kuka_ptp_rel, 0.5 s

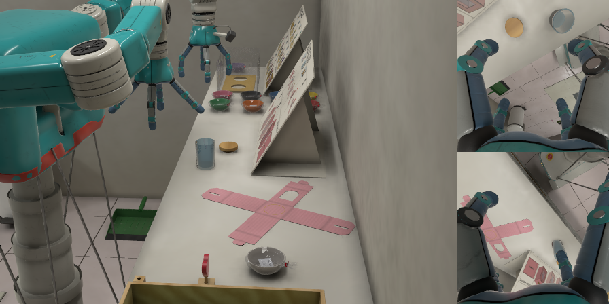R joints 96 30 -63 109 101 -98 -4, 343 -23 232, -1 0 -100, -22 98 0, 109, tips 0 -61 123, 95 0 110, 0 61 124, -95 0 110. L joints 89 89 -69 127 -71 90 -10, 353 320 236, 0 0 -100, 37 -93 0, 109, tips 0 61 123, 61 0 124, 0 -61 124, -61 0 124. Torso joints 398. Base. Camera 783 -1139 640, -23 89 -39, 97 24 -1

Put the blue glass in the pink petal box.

R: PTP_REL {A1 -8.82, A2 4.71, A3 -3.58, A4 -13.52, A5 -9.98, A6 3.18, A7 -46.97}
R: GRIP(77.1)
R: SET_thumb({thumb_x 0.0, thumb_y 10.0, thumb_z 0.0})
R: SET_middle({middle_x 0.0, middle_y -18.8, middle_z -3.0})
L: PTP_REL {A1 -6.68, A2 -17.40, A3 -7.97, A4 -1.13, A5 -16.30, A6 -8.85, A7 54.44}
L: GRIP(85.2)
L: SET_thumb({thumb_x 0.0, thumb_y -9.7, thumb_z 0.2})
L: SET_index({index_x -9.8, index_y 0.0, index_z 0.0})
L: SET_middle({middle_x 0.0, middle_y 9.9, middle_z 0.1})
L: SET_ring({ring_x 9.8, ring_y 0.0, ring_z 0.0})
SET_base({forward -1.0, left 0.0, turn_left 0.00})
